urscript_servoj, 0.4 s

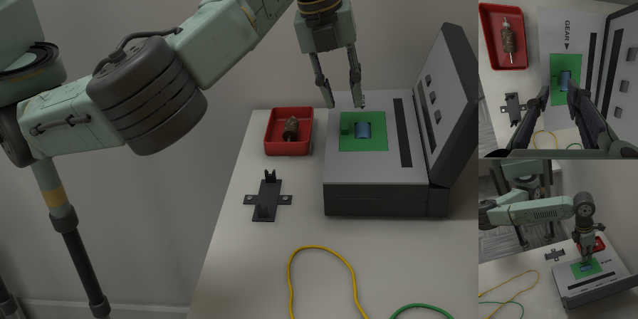R joints 40 110 -74 108 -75 92 -19, 687 148 139, 19 5 -98, 98 0 19, 32. Torso joints 523. Camera 710 -659 544, -21 82 -54, 98 17 -12
servoj([0.7032, 1.9222, -1.2875, 1.8838, -1.3121, 1.6117, -0.3253])
rq_move(187)
set_torso([0.523])

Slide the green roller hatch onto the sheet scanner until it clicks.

servoj([0.8516, 1.8895, -1.1036, 2.1720, -1.6078, 1.5030, -0.1597])
rq_move(127)
set_torso([0.521])
